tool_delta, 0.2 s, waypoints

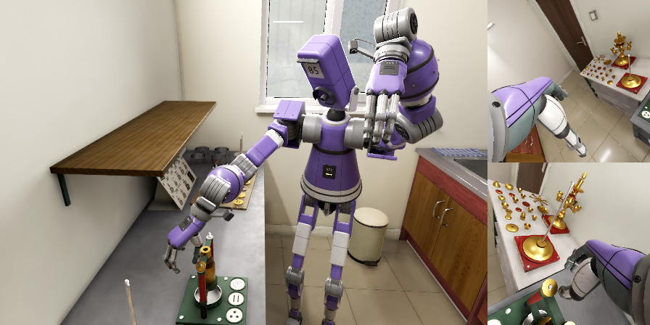R -159 569 641, -1 100 0, -85 -1 -53, 39, tips 15 21 124, 24 75 125, 6 75 126, -10 41 66. L 268 163 587, 0 100 0, 39 0 92, 96, tips 15 12 123, 21 -106 124, 4 -106 125, -13 -107 122. Base. Camera 783, 0 38 93, 100 0 0

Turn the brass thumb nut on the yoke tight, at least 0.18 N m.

R511482500500500500502t500498501i500500500m500501500r500500499 L499500500 B500500500
